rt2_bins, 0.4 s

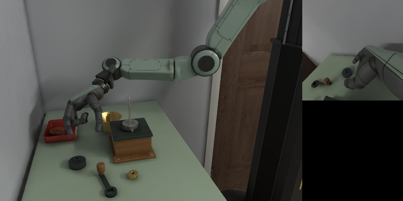R 704 -13 95, 2 72 -69, 100 -4 -1, 45, tips 20 12 149, 20 100 150, 8 53 89, -13 48 79. Camera 704 761 504, -26 -89 -38, -96 28 0

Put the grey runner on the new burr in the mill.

0 149 146 104 129 127 134 157 128 128 128 128 128 128 128 128 128 128 128 128
